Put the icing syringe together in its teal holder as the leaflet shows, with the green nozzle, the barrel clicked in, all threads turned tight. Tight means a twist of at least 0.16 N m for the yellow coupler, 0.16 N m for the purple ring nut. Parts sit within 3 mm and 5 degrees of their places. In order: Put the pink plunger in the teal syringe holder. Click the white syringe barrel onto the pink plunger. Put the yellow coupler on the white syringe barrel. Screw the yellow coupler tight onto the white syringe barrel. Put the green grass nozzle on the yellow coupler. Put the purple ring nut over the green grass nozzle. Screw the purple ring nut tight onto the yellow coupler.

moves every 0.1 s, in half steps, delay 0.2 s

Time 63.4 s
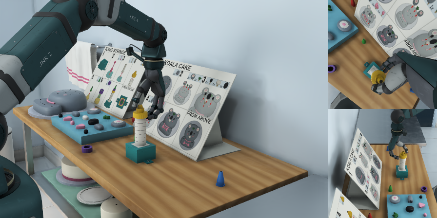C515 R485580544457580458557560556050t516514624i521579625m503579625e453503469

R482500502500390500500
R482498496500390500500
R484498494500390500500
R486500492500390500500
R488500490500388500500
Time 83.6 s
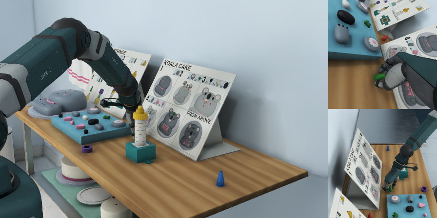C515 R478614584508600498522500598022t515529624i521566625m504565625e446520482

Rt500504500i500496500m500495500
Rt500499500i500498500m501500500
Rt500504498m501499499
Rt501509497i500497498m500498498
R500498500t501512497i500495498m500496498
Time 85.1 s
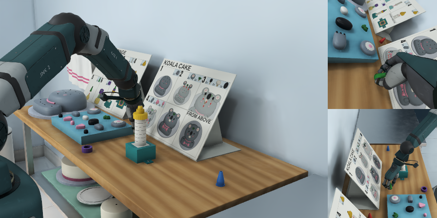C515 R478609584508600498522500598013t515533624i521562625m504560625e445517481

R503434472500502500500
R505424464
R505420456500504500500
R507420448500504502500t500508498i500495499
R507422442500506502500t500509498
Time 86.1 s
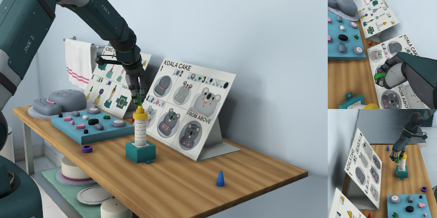C515 R481574561508600499528499596013t515533624i521561625m504560625e441488460

R513478428498508500500
R513498440498506500500
R509514464498504500500
R506518484
R504512494
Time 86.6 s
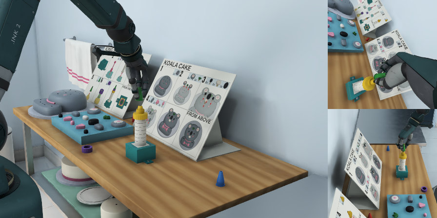C515 R483567543508600498535499594012t515533624i521561625m504560625e438477444

R502504498
hold
hold
R500512500500502502500
R502520500
R502522502
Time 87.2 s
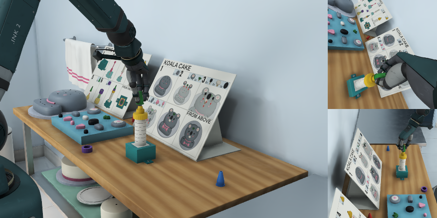C515 R483569541508600498535499594012t515533624i521561625m504560625e438477444

R500518500
R500510500
hold
hold
Rt501505499i500497499m500498499
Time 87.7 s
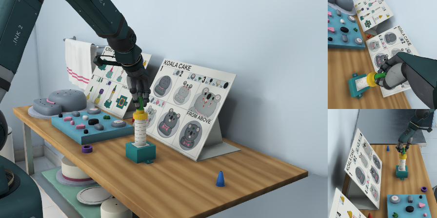C515 R484574542507600498536500593012t515533624i521561625m504559625e439478446

R500496500t499500500i500500501m500500501
R500478500t500498500i500502500m500502500
R500460500t500499500i500501500m500501500
R498452500t500498499i500502499m500502499
R496460502t500496500i500504500m500504500
R484482510500498502500t500486500i500515500m500516500
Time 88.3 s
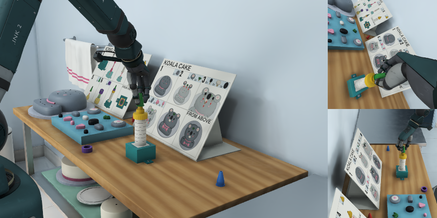C515 R484570542507600498536500593016t515531624i522563625m504561626e438477444

R468510517500496502500i500512500
R450536521500496504500
R436552523502494504500t500496500i500502500
R430560521502494504500
R428566521502494506500
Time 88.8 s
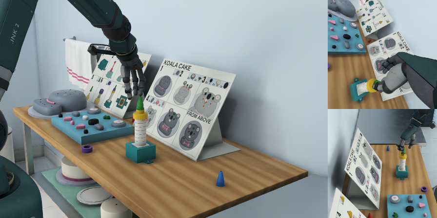C515 R477568545505600498534500594043t515518624i522576625m504577625e436477445

R428566521502494506500
R428568519502492504500i499501500
R428568517502492504500
R428568515502494506500
R432566513502494506500
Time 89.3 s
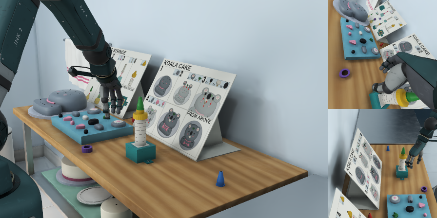C515 R459586551501600500527500596046t515516624i521577625m504577625e433481453

R438558511502494504500
R452544507500494502500
R466530503500496502500
R482514500
hold
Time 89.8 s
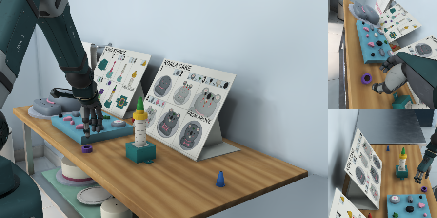C515 R442602554497600500522500598046t515516624i521578625m504577625e430488463

hold
R498498500
hold
R500500500
R500502500500496498500
R498504500500490494500
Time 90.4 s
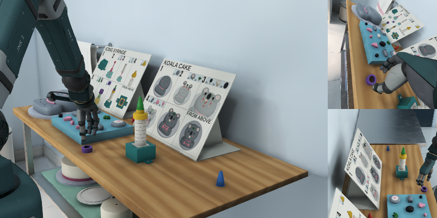C515 R440604554497600501521500598046t515516624i521578625m504577625e429488464

R496506500502484488500
R496508500502480484500
R494510500502476484500
R494510500502476482500
R494510500502476482500
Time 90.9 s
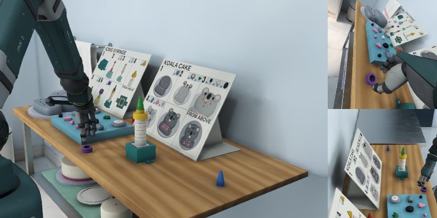C515 R440605554504600501510498599046t515516624i521578625m504577625e429489464

R494510500502476482500
R494510500504476482500
R494510500504476482500
R494512498502476482500
R496514498502478482500
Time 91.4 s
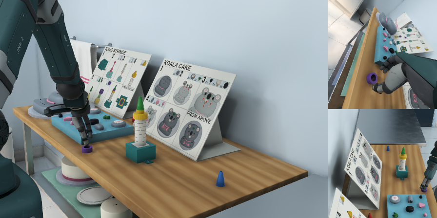C515 R438608555522597507485496599046t515516624i521578625m504577625e428490466

R496514500502478482500
R494516500502478482500
R496522500502482486500
R498526498502490492500
R500520500502494496500
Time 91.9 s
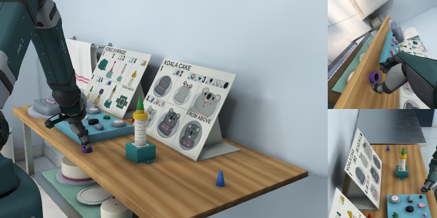C515 R438611555535593514466499594046t515516624i521578625m504577625e427492468

R500510498
hold
hold
Rt500505500i501496500m500495500
hold
Rt500505500i501496500m500495500
